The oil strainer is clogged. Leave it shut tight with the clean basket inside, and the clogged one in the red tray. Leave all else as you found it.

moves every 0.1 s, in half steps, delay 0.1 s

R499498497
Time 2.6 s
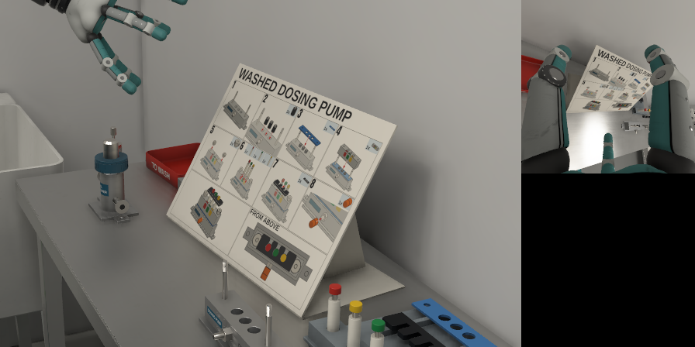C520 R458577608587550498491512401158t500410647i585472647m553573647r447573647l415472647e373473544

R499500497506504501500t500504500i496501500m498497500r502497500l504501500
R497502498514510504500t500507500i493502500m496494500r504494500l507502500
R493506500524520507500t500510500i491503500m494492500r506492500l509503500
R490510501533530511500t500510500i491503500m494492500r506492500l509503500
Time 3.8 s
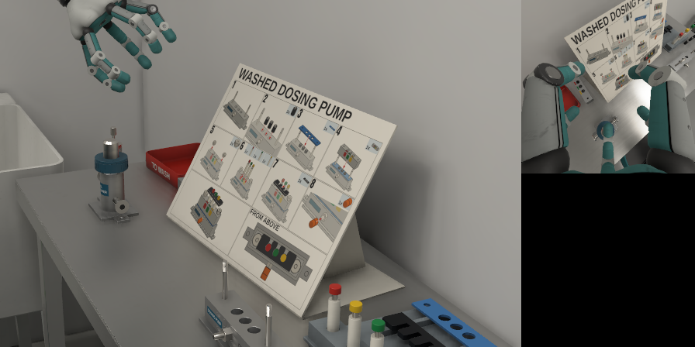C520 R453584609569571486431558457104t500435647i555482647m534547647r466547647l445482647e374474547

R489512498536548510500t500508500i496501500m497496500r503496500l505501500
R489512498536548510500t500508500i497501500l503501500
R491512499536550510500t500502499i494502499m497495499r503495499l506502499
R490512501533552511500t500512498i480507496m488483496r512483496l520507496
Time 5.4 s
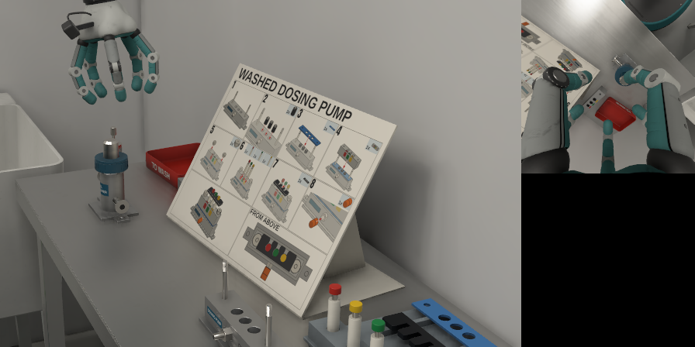C520 R443597611516598491486511598086t500449647i548484647m530541647r470541647l452484647e382476550

R489512498515556514500
R491512499513554513500
R492508498512546512500
R495506497508534510500
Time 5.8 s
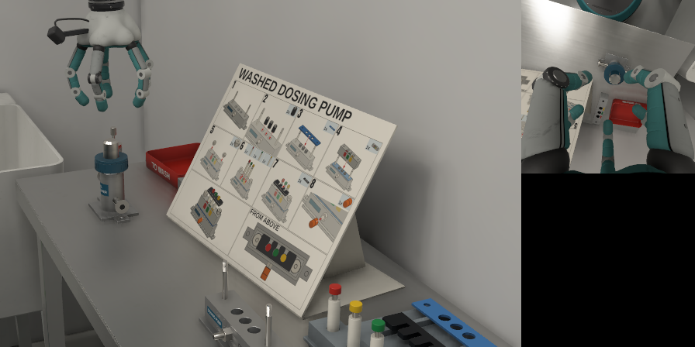C520 R441600612504600497527502596086t500449647i548484647m530541647r470541647l452484647e385477551

R495502497504518505500
R498500496502506501500
hold
R499498497
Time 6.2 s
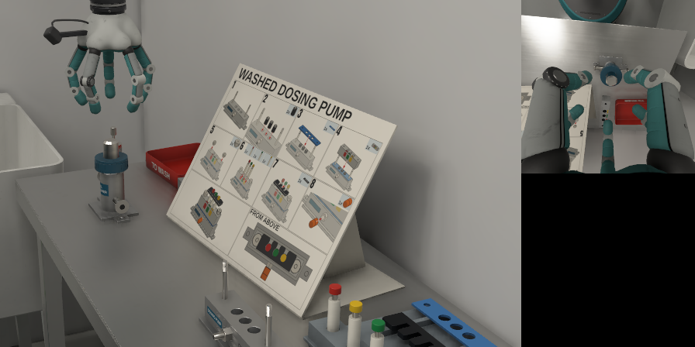C520 R440601612500600500539500592086t500449647i548484647m530541647r470541647l452484647e385477550

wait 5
R499498495
hold
R498496496
hold
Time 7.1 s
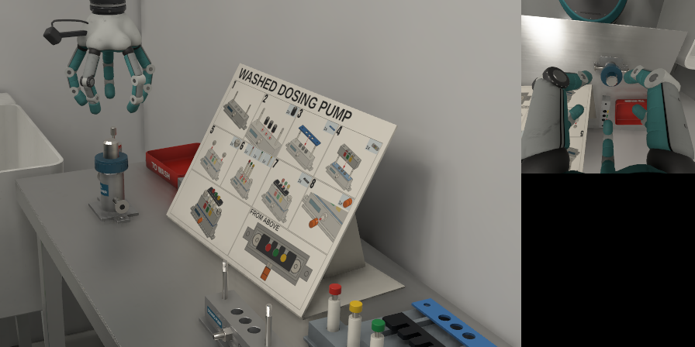C520 R440601611500600500539500592086t500449647i548484647m530541647r470541647l452484647e385477550

hold
R499502497i499500500m499500500r501500500l501500500
R498516499t500504500i496502500m497497500r503497500l504502500
R496534500t500505500i495502500m497496500r503496500l505502500
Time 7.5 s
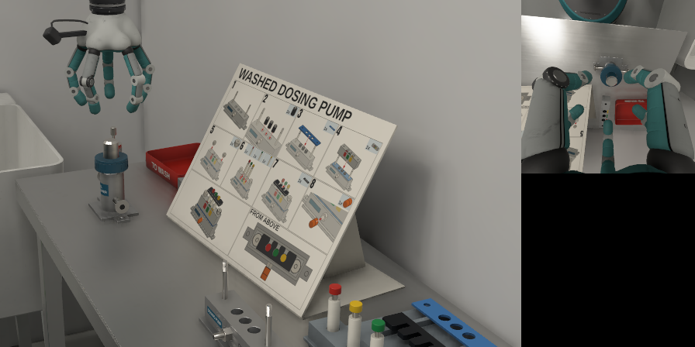C520 R440601612500600500539500592085t500449647i548484647m530541647r470541647l452484647e385477550

R495550501499498502500t500505500i495502500m497495500r503495500l505502500
R495560501t500505500i495502500m497495500r503495500l505502500
R495562501502498501500t500505500i495502500m497495500r503495500l505502500
R495560501t500505500i495502500m497495500r503495500l505502500
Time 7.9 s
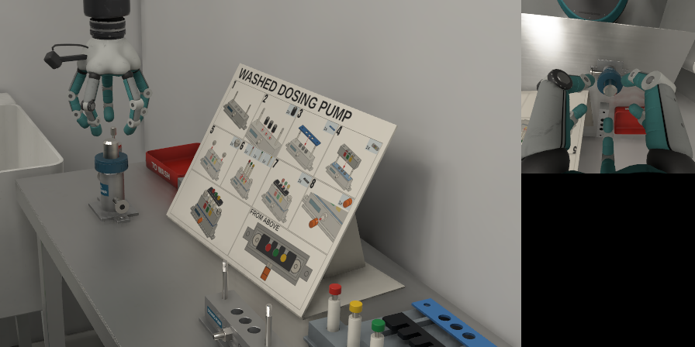C520 R439613612499600499538501593072t500456647i542487647m526535647r474535647l458486647e390480556

R496556500t500505500i495502500m497496500r503496500l505502500
R497554498t500505500i495502500m496496500r504496500l505502500
R497548498t500505500i494501500m496496500r504496500l506501500
R499538497t500505500i494501500m497495500r503495500l506501500
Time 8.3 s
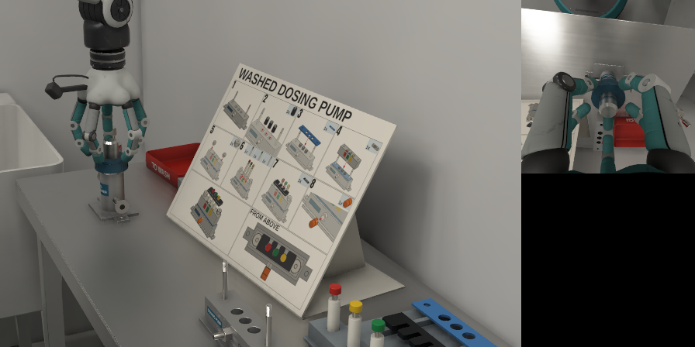C520 R438626613499600500537500593059t500462647i536489647m522530647r478530647l464489647e395485562

R499520497t500505500i494502500m497495500r500499500l506502500
Rt500501500i498501499m499498499r501498499l502501499
Rt500511496i484506493m489486493r511486493l516506493
R499500497t500521490i471510484m481475484r519474484l529509484
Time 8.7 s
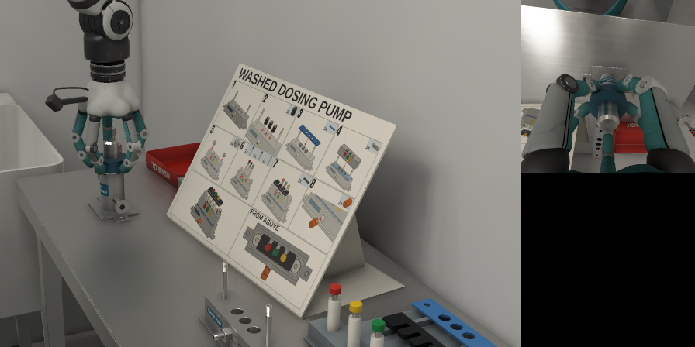C520 R438630613499600500537500593055t500465647i533489647m521529647r479529647l466489647e397487565

Rt500527486i463512477m476468476r524468477l537512477
Rm477469477
hold
Rt500525487
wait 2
R499498497500458500500
